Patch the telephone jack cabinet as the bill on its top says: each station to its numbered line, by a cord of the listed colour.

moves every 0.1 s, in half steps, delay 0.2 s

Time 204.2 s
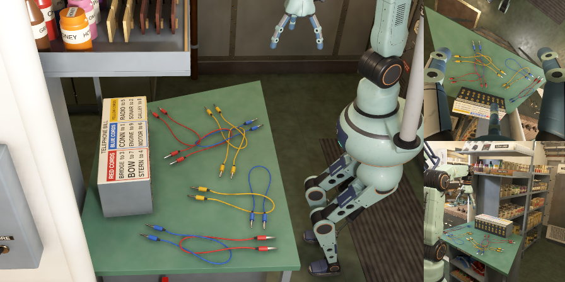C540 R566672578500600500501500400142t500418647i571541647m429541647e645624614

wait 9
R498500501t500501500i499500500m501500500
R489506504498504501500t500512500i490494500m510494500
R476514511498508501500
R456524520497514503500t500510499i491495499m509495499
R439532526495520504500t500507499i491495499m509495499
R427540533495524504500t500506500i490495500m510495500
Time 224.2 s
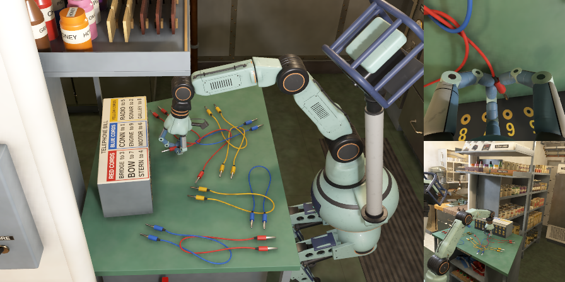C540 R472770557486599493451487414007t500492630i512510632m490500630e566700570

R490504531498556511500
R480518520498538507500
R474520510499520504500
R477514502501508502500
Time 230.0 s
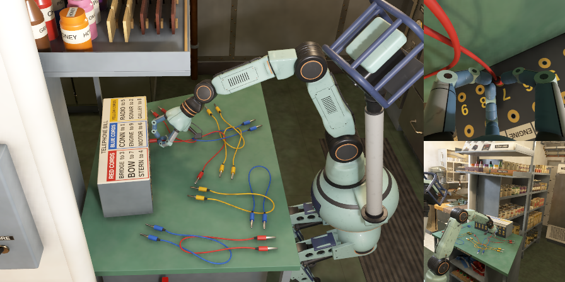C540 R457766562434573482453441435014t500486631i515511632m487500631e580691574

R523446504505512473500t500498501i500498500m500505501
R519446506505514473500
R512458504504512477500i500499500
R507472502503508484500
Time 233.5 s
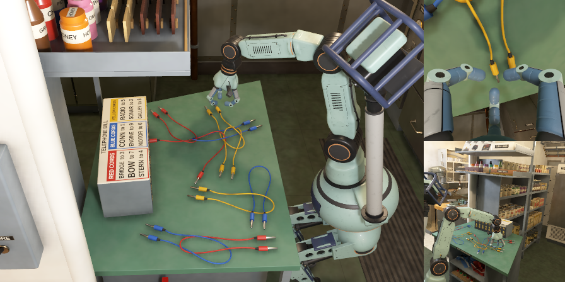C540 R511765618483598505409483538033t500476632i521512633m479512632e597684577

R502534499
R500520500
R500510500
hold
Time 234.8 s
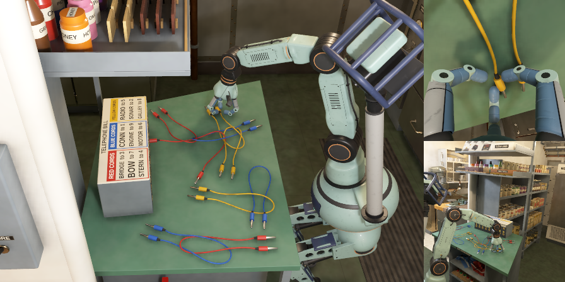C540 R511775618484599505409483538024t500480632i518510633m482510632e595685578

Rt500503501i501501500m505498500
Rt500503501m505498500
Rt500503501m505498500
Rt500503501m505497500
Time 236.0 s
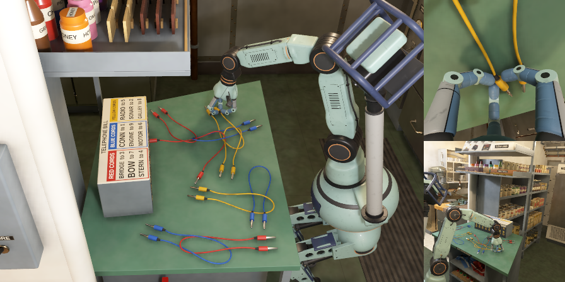C540 R511775618484599505409483538011t500493632i518510633m489506633e595685578

Rt500509492i482489487m516491487
Rt500510492i483490487
Rt500511492i483490487m516493487
Ri483490488
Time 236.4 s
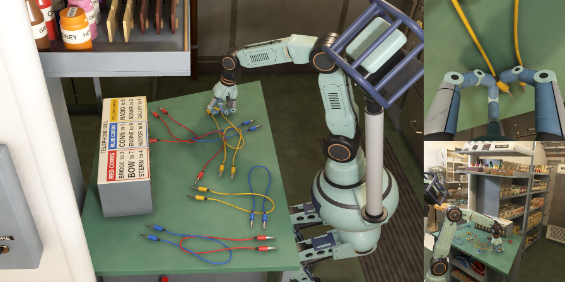C540 R511776618484599505409483538006t500494631i515509631m491503631e595685578

hold
hold
hold
hold
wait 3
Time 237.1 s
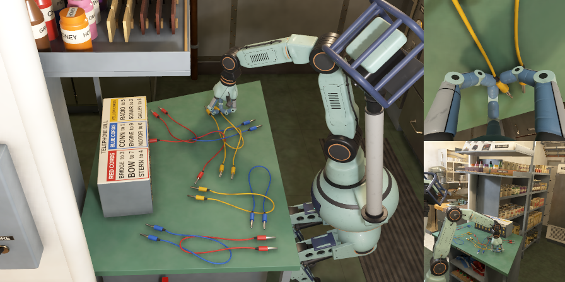C540 R511776618484599505409483538005t500495631i515510631m492502631e595685578

hold
R499484498
R496466495500498500500
R486448486498490501500
R471436472498482505500
R454444455496468508500
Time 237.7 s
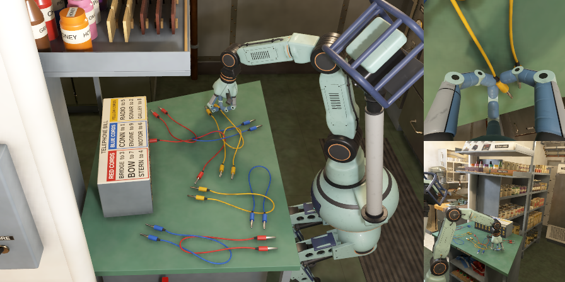C540 R510771617483599505409483537005t500495631i515510631m492502631e596684577

R440460439495456510500
R431482431491448512500
R426494425490442512500
R423500423488442513500
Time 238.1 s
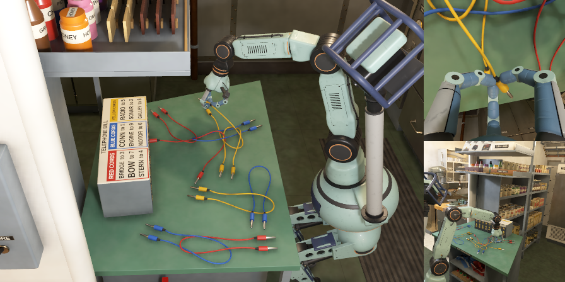C540 R500760606478597496403478512005t500495631i515510631m492502631e595685577

R423502423487442511500
R426510425486444509500
R430520430486450507500
R437536444488460507500
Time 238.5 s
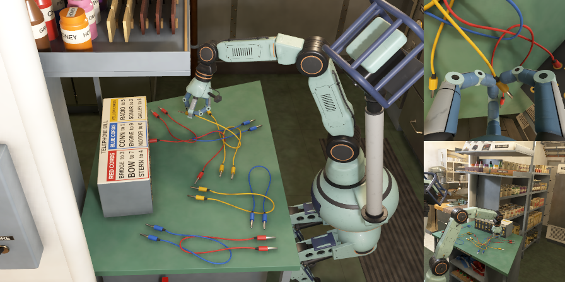C540 R483760588476594478409470472005t500495631i515510631m492502631e584689580

R445544458491472503500
R452538473494486502500
R456528484
R468514494499498503500
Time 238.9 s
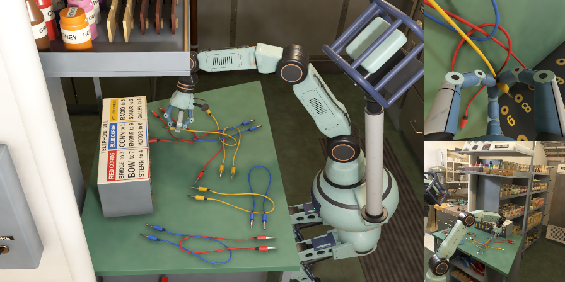C540 R471767576481592465420465451005t500495631i515510631m492502631e569698582

R480506497
R491502499
hold
R498500501
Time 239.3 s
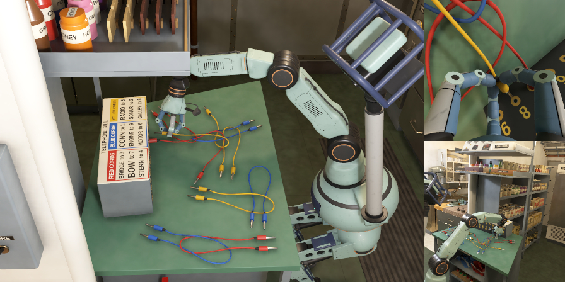C540 R464770574481591464421464450005t500495631i515510631m492502631e562704582

hold
R500500500
hold
R494498500
R485496499502502499500
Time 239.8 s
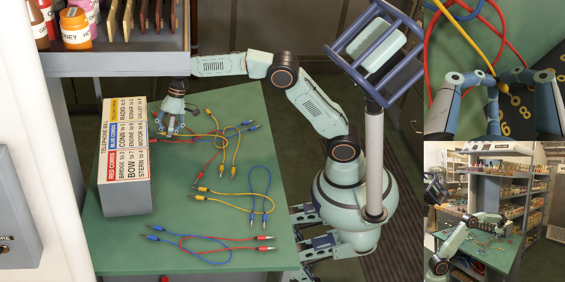C540 R464770575481591464421464450005t500495631i515510631m492502631e562704582

R480496499
R482496498
R487498498
R489498498
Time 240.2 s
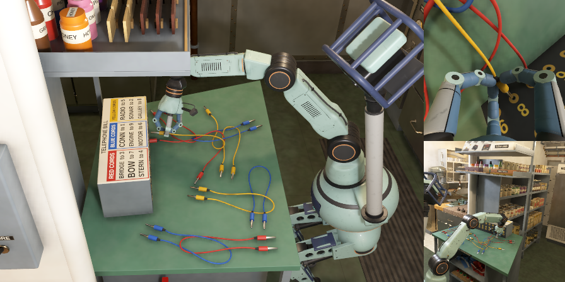C540 R461769574481592465421464451005t500495631i515510631m492502631e559706582

R491498499
hold
hold
hold
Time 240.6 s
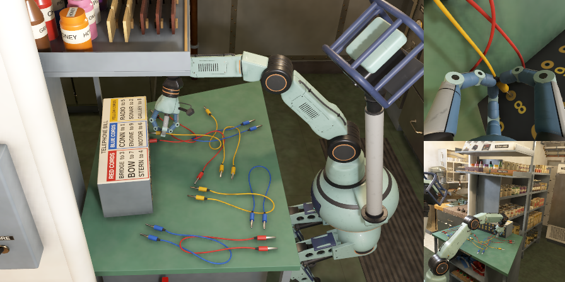C540 R459769574481592465421464451005t500495631i515510631m492502631e557709583

R499498503
R499496504499500504500
R499496503500504511500
R498496501497506516500
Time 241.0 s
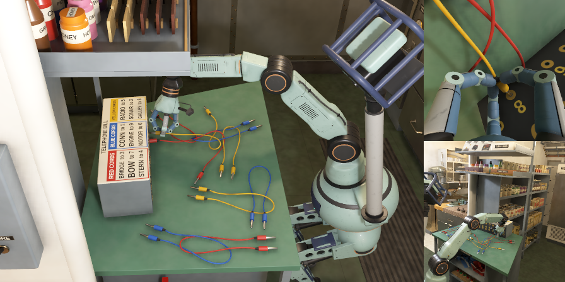C540 R459769574481592465421464451005t500495631i515510631m492502631e557709583

R495498498497508522500
R491500499497510527500m516494488
R489498498498510529500t500511492
R487500498498510529500
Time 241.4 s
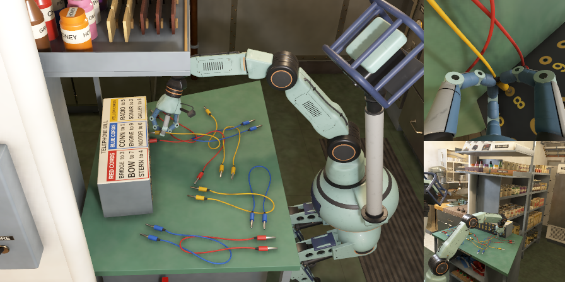C540 R458769574469588464423455454005t500494631i515510632m492502630e562703582

R487502498498510529500i482489487
R487500500498510524500
R489502500499508515500
hold
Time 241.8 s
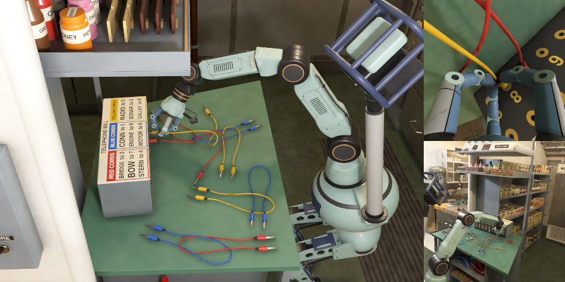C540 R455768574447577465433437461005t500494631i516509632m492501631e572696580

hold
R484500497499500503500
R475500496499502504500
R473500497499502504500
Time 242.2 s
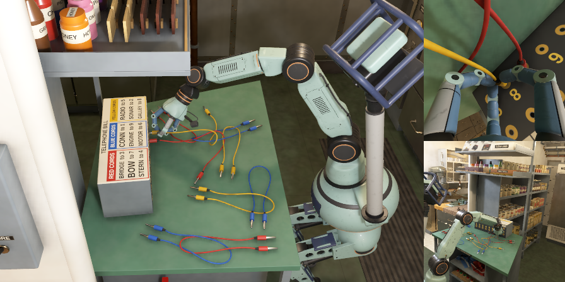C540 R455768574443575467435434463005t500494631i516508632m492501631e573695580

R478500497499502504500
R484500497
hold
hold
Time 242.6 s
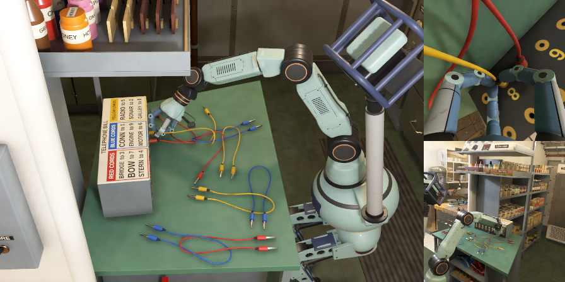C540 R452768573440573467437432464006t500494631i516507632m492500631e571696580

R496502499t500511493i483492489m514495489
R503502501t500503497i488495494m507499495
R504502501t500494500i495499499m497505500
R504500501t500489502i499500501m493507502
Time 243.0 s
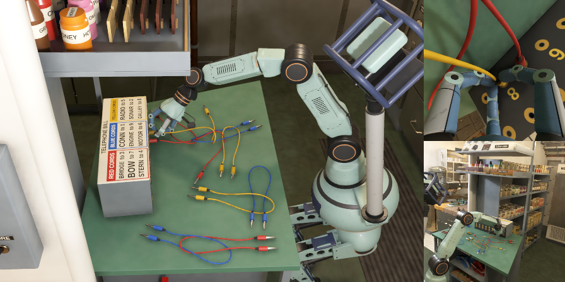C540 R452768573440573467437431464006t500494631i516507632m492500631e572696580

R509500501t500489502m492508502
R516500503t500494501m494508502
R520494503504498499500t500499500m498504501
R524482502508498497500m500501500
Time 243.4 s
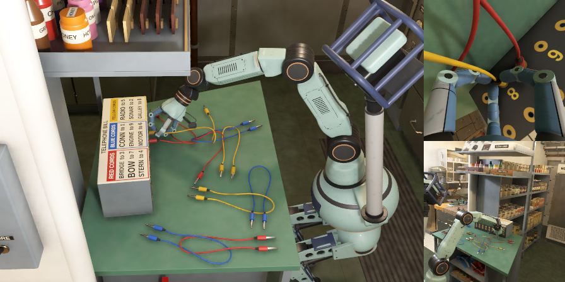C540 R453768573440572467437431464016t500484633i516509633m487506632e573695580

R523466500518496491500m501499500
R521452499529494485500
R519446500534494483500
R515448501534496483500
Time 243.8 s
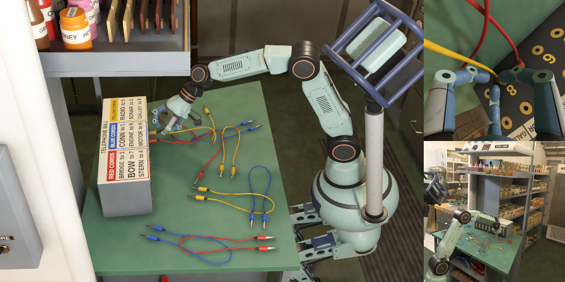C540 R458764574442576471436436458019t500483633i515508633m485509633e577692579

R511454502529498487500
R509468501522498490500
R504484501512500493500
hold
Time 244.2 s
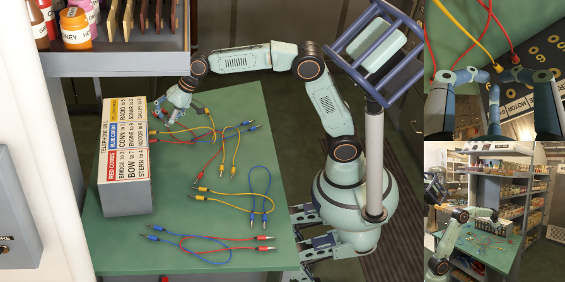C540 R462753575452587489431455443018t500483633i515508633m485509633e579691576

R500500500500500500500
hold
R503500501500502500500t500495500i504503500m496503500
R511504502499510498500
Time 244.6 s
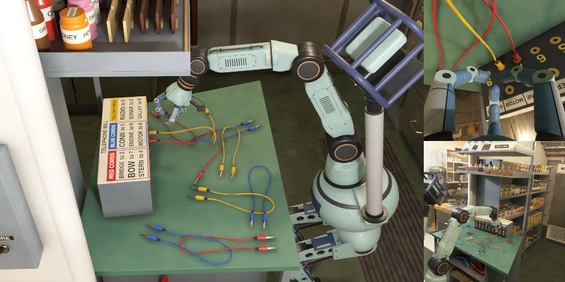C540 R463751575454589494430460441018t500483633i515508633m485509633e579692575

R527504503499522498500
R550506508498542494500
R568510512497560491500m499500500
R579512514495570491500
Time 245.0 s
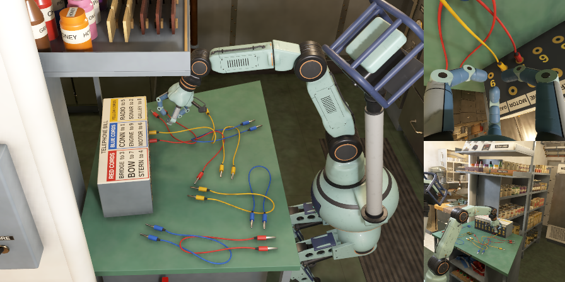C540 R465751576454589498425460447027t500479633i518511633m482511633e581690575

R584512514493574492500
R586512514492576490500
R586512514490578491500
R584512514489578493500
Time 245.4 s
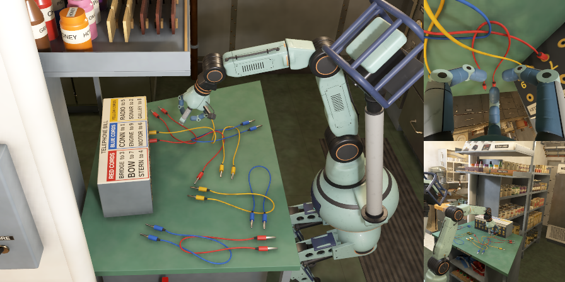C540 R482754579463592515407464491028t500478633i519511633m481511633e592686574

R586512514490578495500
R585512512490578495500
R583512513489578498500
R581514513487576500500
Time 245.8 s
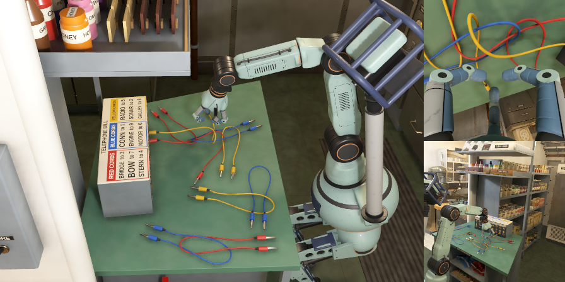C540 R502756583479595525417469547028t500478633i519511633m481511633e601683574

R584512514488576502500
R584512514488576502500
R581512513491576503500
R577512513491572505500
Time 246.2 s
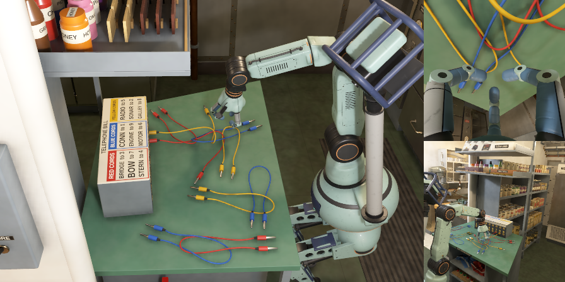C540 R520759586493597524457475587028t500478633i519511633m481511633e610681575

R570510511494566506500
R552508509495548504500
R532504506496530501500
R515502501500516500500
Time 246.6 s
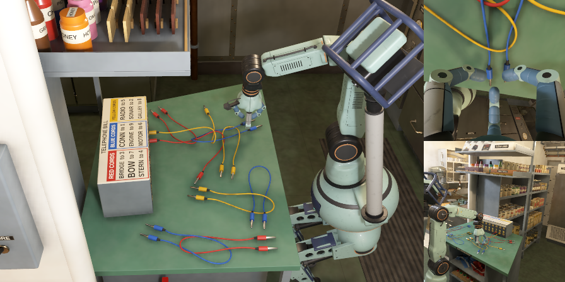C540 R538762589500598519510481598028t500478633i519511633m481511633e622680573

R504500501
R500500500500500500500
hold
R500502500t500497500i503501500m498502500
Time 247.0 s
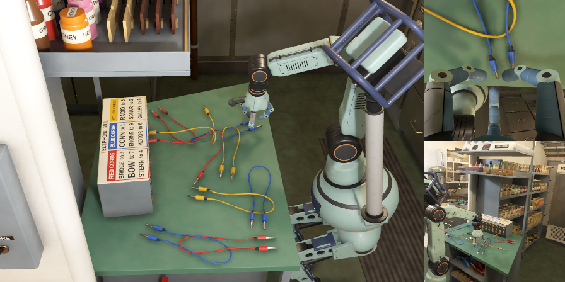C540 R542763590502598517525483595028t500478633i519511633m481511633e626680573

R497512499500498500500
R496524499500496500500m498501500
R495538498499494498500
R495546498499492498500
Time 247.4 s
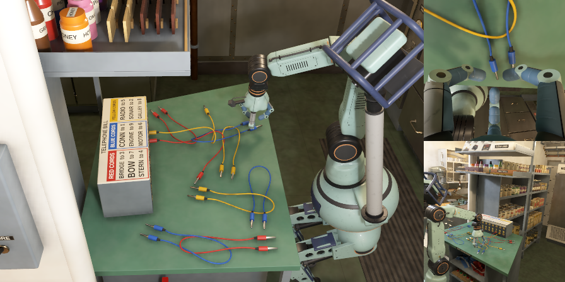C540 R542764590501599517524483596032t500476633i521512633m480512633e625680573

R497544497
R499532498
R500520500
R500510500
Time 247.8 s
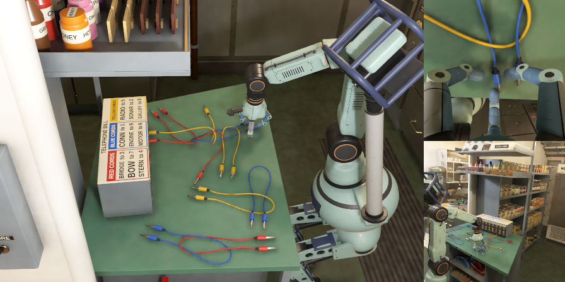C540 R541773589502599517520483597034t500475632i522512633m479512633e621680573

hold
R501506502t500498502
Rt500498503
hold
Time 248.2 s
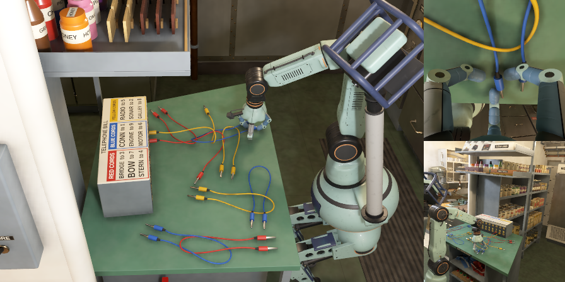C540 R541775589502599517520483597033t500476631i522512633m478512633e620680573

Rt500503503i495497500m505497500
R501504502t500503502
Ri495497499
Rt500502501i495497499m505497499
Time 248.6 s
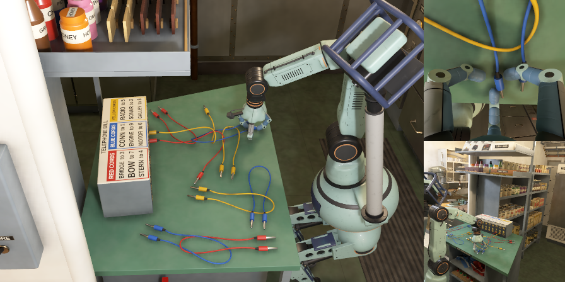C540 R541775589501599516520484597031t500477631i521512633m479512633e621680573

Rt500502501i499500499m501500499
Rt500502501
R501502502t500503501m499501500
hold
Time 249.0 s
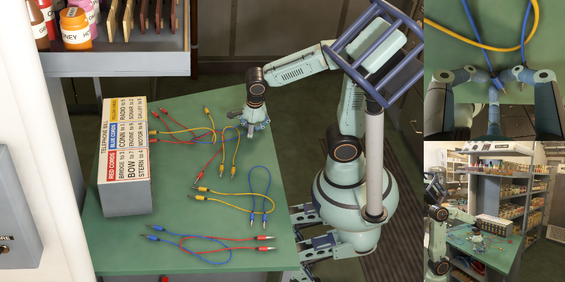C540 R541775589502599517520483597021t500481631i516509633m484509633e620680573

Rt500503501
Rt500503501
Rt500503501
Rt500498501
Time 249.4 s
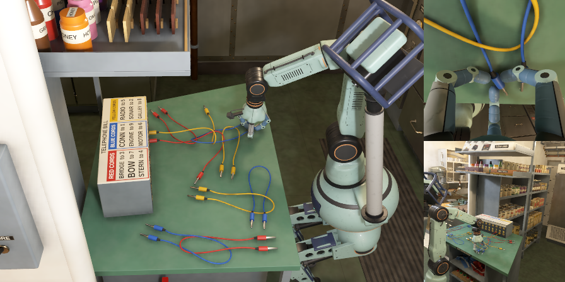C540 R541775589502599517520483597020t500485632i517510632m483510633e620680573

Rt500502498i493496496m507496496
Rt500507495i487492491m513493491
Rt500511492i483490487m517491487
Rt500508494i487492491m510496493
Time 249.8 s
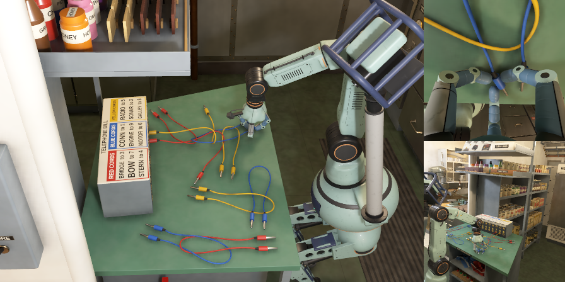C540 R541775589502599517520483597018t500487632i516510632m484509632e620680573

R498494501500498500500t500504497i490492494m505501499
R496482501500496500500i492491494m504505500
R491464505497488499500i492490494
R481440511496472495500m505505499
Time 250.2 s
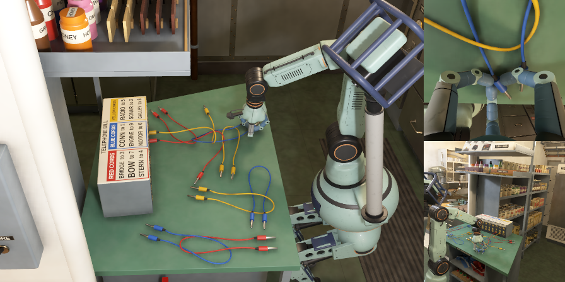C540 R541775589502599517519483597009t500490629i513511630m489501628e620680573

R466426517495454493500i492490493
R451426518495436491500t500505496i491489492m507504497
R439434509497426491500t500506496i489489491m509502496
R429448492499424492500t500507495i487488490m510501495
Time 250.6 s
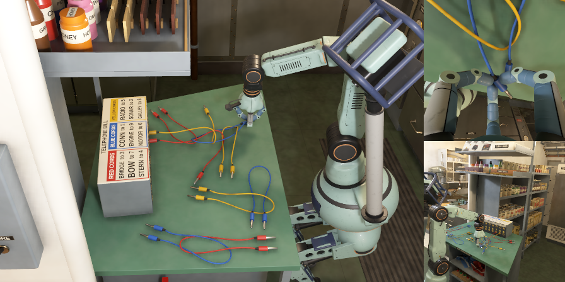C540 R536763591501599515498485599010t500490630i514509631m489503629e620680572

R420460473501422496500t500508494i487488488m511501494
R413470459499420498500i487487488
R410478452500420500500
R409482448501420502500
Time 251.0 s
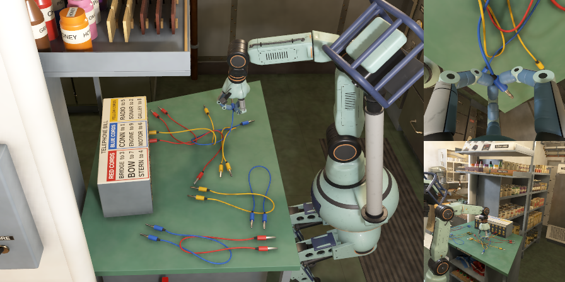C540 R521751590499599514444488582009t500490630i514509631m490503630e609681574

R415484446501422504500
R423488445505422507500
R430494442509424512500
R440500441509424518500i486487488m510502494
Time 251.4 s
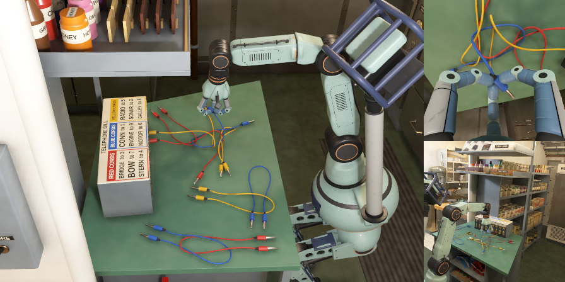C540 R502746578491599512407487535009t500490630i515508631m490503629e595685574

R446502439508424523500
R449502440507424525500
R447508442503428525500
R453522451499438522500i487487488m509503495
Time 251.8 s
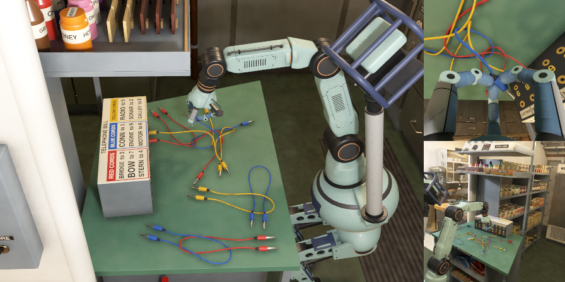C540 R488746565474596508405476478009t500490630i515508631m490504629e590686573

R460540466497452516500
R469566486497470510500
R477584500499486504500
R476584504i485487487
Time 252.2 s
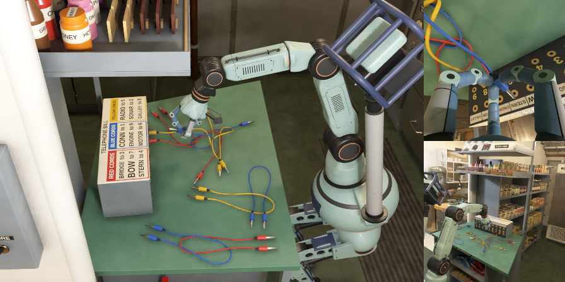C540 R477750553459591493430464438009t500490630i516508631m490504629e588687572

R472568504499500503500
R465546502
R466526500i486488488m508502496
R473512497
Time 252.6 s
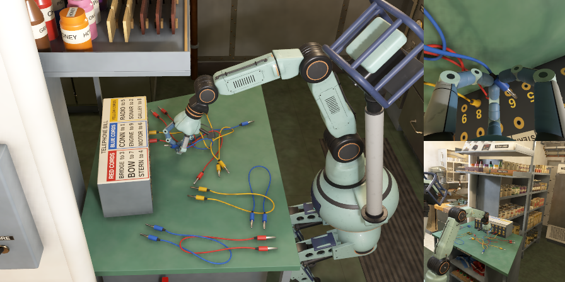C540 R471767553457590490435462434009t500490630i516507631m491505629e582690571

R484504497
R493500498i485488487m507502496
hold
hold
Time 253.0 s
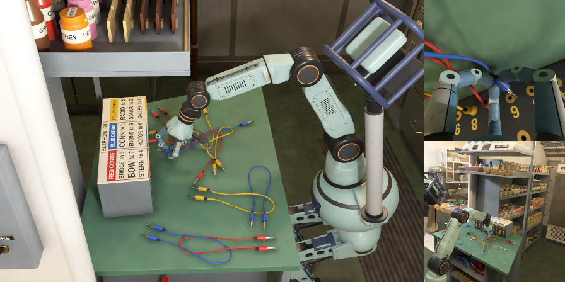C540 R465771553457590490435462434009t500490630i516507631m491505630e576694571

R500500500499502498500
R500500500502508493500
R500500500502518489500
R497500499502530482500
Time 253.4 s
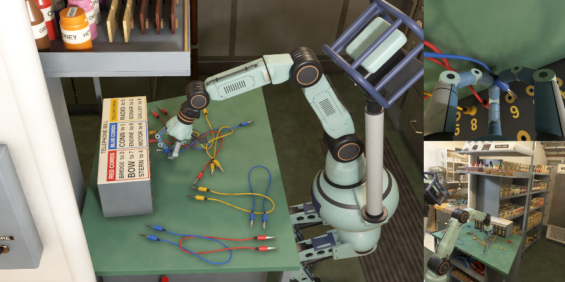C540 R465771553458590490435462435009t500490630i516507631m491505630e575694571

R498500501502536476500t501508494m506503497
R497500499503532478500
R497500499501524485500
R500500500499512492500
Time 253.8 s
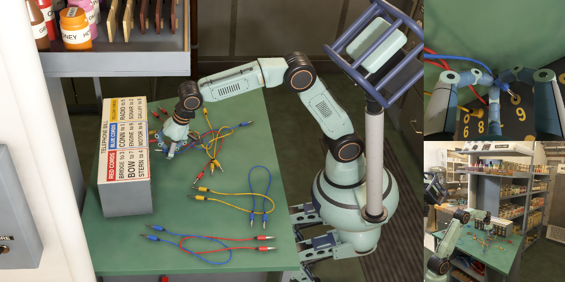C540 R465771553469595499419473449009t500490630i516507631m491505630e569698568

hold
hold
hold
R496498499500502500500
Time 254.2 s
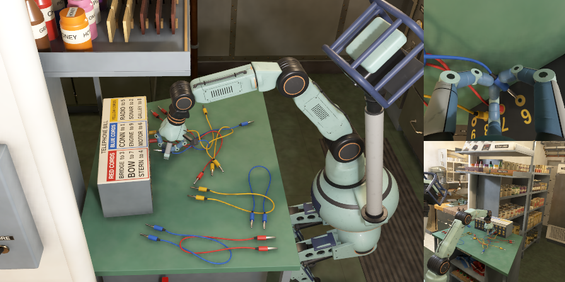C540 R465771553476597502412479458009t500490630i516507631m491505630e565701567

R489498500500504500500
R487498500t501508494m505503498
R487498498
R489498498t501508494i484488486
R491498499501500502500
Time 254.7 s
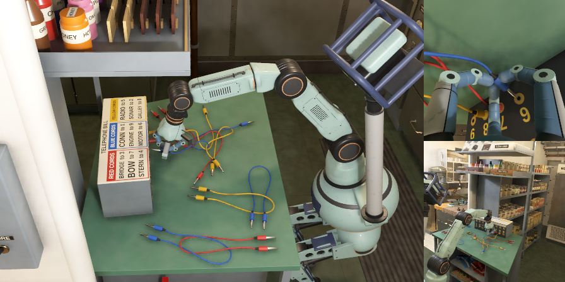C540 R463771553476597503411479460009t500490630i516507631m491505630e564703567

hold
hold
hold
R498500501t501506496i486489488m503503499
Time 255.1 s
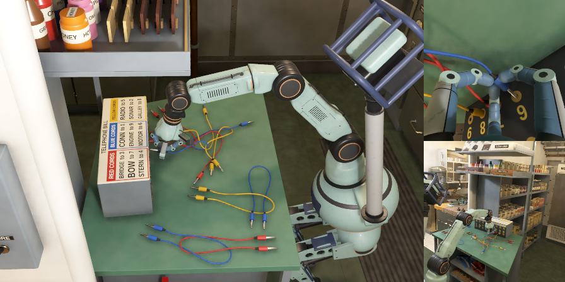C540 R462771553476597503411479459010t500490630i516507631m491505630e562704567

Rt501504498i489491491m501505501
R500494500t501504497i487492490m502504500
R502488499499500503500t501504497i485491488
R499484498501500508500t501504497m502501499
